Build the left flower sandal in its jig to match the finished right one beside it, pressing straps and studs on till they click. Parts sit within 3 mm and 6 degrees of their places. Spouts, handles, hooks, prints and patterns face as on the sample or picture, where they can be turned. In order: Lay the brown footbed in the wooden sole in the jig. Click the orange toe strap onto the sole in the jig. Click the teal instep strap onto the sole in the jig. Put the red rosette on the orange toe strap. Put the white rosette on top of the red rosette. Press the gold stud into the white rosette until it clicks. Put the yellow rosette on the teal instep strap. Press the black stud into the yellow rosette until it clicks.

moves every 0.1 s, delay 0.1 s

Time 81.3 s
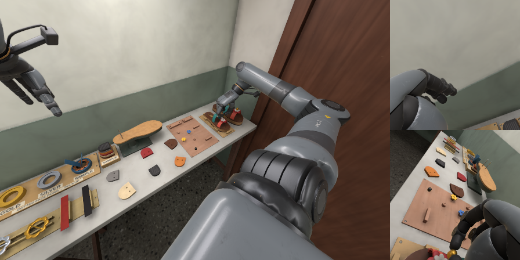C544 R543614390494600497406493466000t517533607i525555609m506545565r487542558e592561319 L407551324500600500577500436096t517513622i529394623m506393625r482393621e405520223

R500505500500500499500
R501510500
R501511501500500499500
R500508501
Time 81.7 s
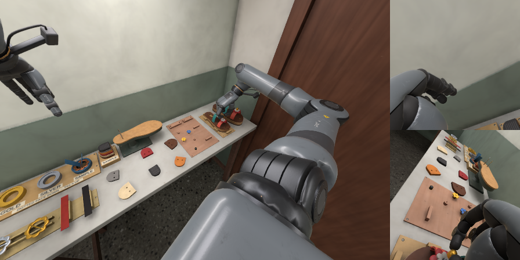C544 R543617390495600497406494467000t517533607i525555609m506545565r487542558e591562320 L407551324500600500577500436096t517513622i529394623m506393625r482393621e405520223

R499506500
R500505499
R500504499
R500504500
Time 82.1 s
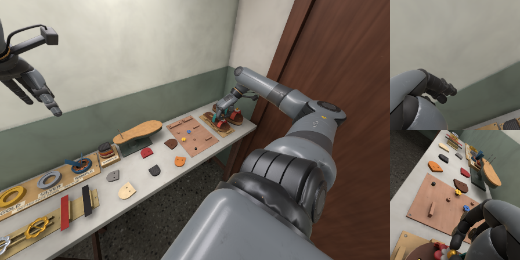C544 R543619390495600497406495466000t517533607i525555609m506545565r487542558e591562320 L407551324500600500577500436096t517513622i529394623m506393625r482393621e405520223

hold
Rt500504500
hold
hold
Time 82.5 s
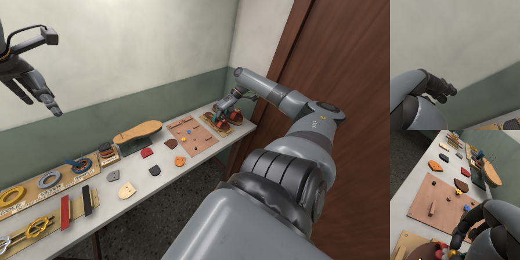C544 R543619390495600497406495466000t517533607i525555608m506545565r487542558e591563320 L407551324500600500577500436096t517513622i529394623m506393625r482393621e405520223

R501503500t501508497i499493497m500499501r500500501
R501504500m500499502r500499502
R501505500t502509496i499492496
R501506500t503510496m500500502r500499502
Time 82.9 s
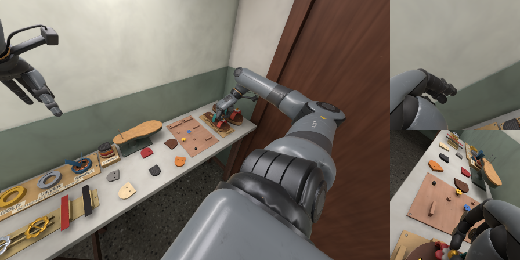C544 R543620390495600497406495466000t516533607i525554608m506544567r487542559e591563320 L407551324500600500577500436096t517513622i529394623m506393625r482393621e405520223

R501507500i499491495r500500501
R501509500t503511496
R501511500
R501513501t503512495i499490494
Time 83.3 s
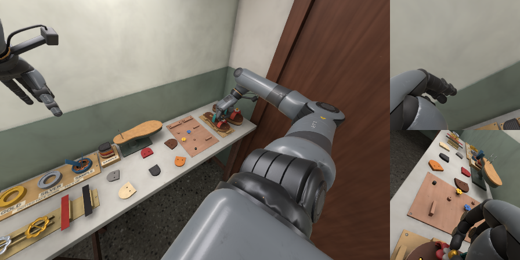C543 R543620391495600498406495466000t516533607i525554608m506544568r487541561e591563321 L407551324500600500577500436096t517513622i529394623m506393625r482393621e405520223

R501515501
R501516501t503513495i499488494m500500499
hold
Rt504515495r500500499
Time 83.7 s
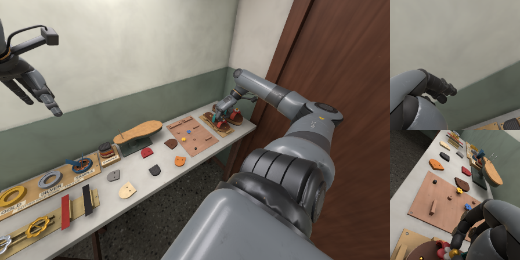C543 R543621391495600498406495466000t515533605i525554607m506544568r487541561e591564322 L407551324500600501577500436096t517513622i529394623m506393625r482393621e405520224

hold
Rt504516495i499486493
R502514500t503512496i499489495
R502511500t501504499i500496498e501499499
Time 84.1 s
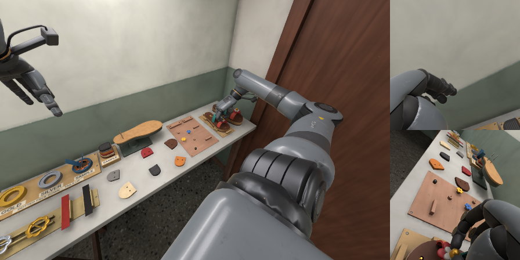C543 R543621391496600498406495466000t515533605i525554607m506544567r487541560e591564322 L407551324500600501577500436096t517513622i529394623m506393625r482393621e405520224

R501507500t500499500i500501500
R501503501t500499500
R501498501t500498501i500502501
R501493500t500497501i500503501
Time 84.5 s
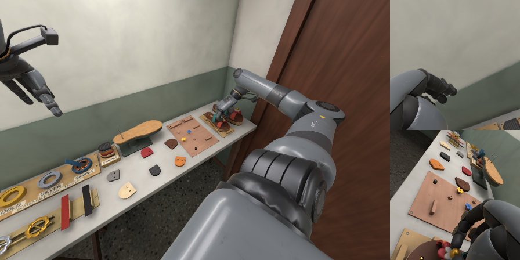C544 R543621390496600497406495466001t515532605i525555606m506544567r487541560e591562320 L407551324500600500577500436096t517513622i529394623m506393625r482393621e405520223

R500489500t501495501i501507501m500500501r500500501
R496484498t501496501i501508501m500500504r500499504
R490482495500499499500t502498501m500500506r500499505
R479488490t501500501i500503501m500500505r500499505
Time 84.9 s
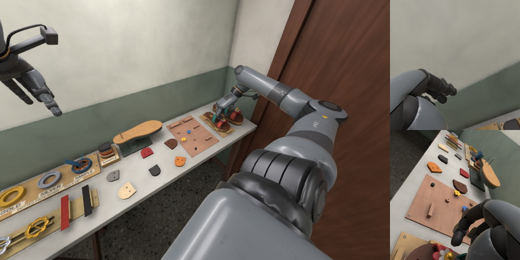C544 R543616390496600497406495467009t516528606i525562608m506544569r487541561e591561320 L407551324500600500577500436096t517513622i529394623m506393625r482393621e405519223

R469496485500499499500t501497501i500504501m500500503r500500503e503494497
R461502482501499499500m500500502e502495498
R456505480501499499500r500500501e499497501
R454506478e497495504
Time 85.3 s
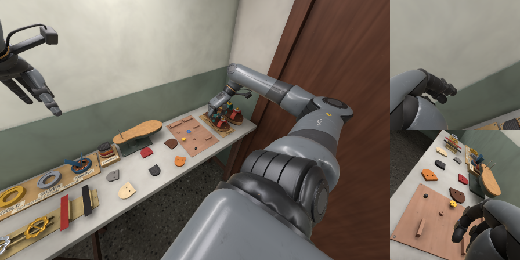C544 R528614383498600498406497465014t517525607i526567609m506544574r487540566e592559320 L407551324500600500577500436096t517513622i529394623m506393625r482393621e405519223

R454507478500499499500i500501500 Le500501500
R454508478e491493510 Le500499500
R454506479501499500500e489493512
R455509479501499500500
